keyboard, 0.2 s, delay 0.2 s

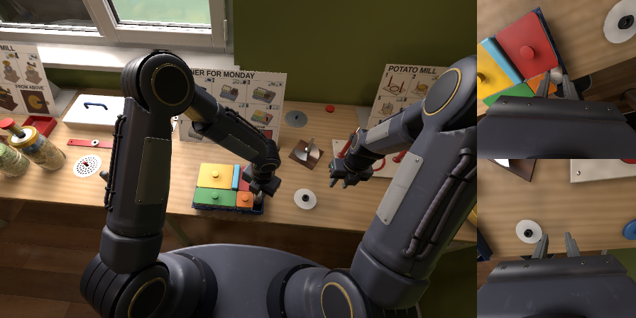R 336 695 348, 0 100 0, 99 0 -10, 32. L 68 709 323, 0 100 -1, 82 0 -57, 26. Base. Head 5 57. Camera 798, 0 84 54, 100 0 0

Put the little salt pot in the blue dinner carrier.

L> f4 x26
